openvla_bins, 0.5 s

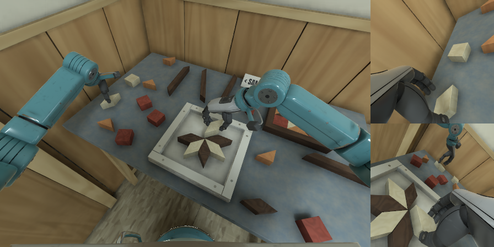R 103 5 549, 0 61 79, -85 -41 32, 30, tips 15 24 124, 21 70 125, 4 68 124. L -333 -122 675, 0 61 79, 45 71 -54, 56, tips 15 -11 124, 21 -82 125, 4 -83 125. Base. Camera 517, 0 -61 -80

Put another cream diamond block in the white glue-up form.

128 139 142 128 128 129 39 128 128 128 128 128 128 128 128 128 128 128 128 128 128 128 148 128 128 128 128 128 128 128 128 128 128 128 128
